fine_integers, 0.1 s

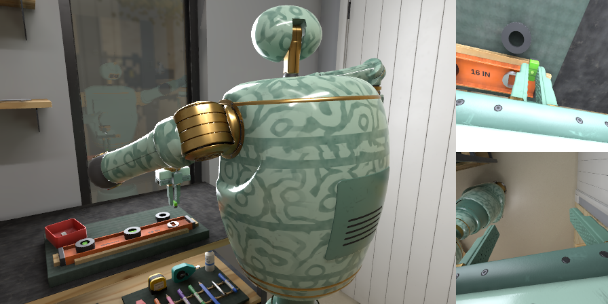R 176 -575 350, 0 0 -100, 0 -100 0, 110. L 465 123 108, 2 0 -100, -3 -100 0, 12. Base. Camera -458 535 500, 80 -56 -21, -57 -82 0
17581,-57512,34952,31413,8,-16,11000,46534,12305,10764,31375,-465,286,1231,0,0,0

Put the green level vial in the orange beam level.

17570,-57496,34964,31400,7,-5,11000,42482,14604,10448,31388,-436,83,871,-5,0,2
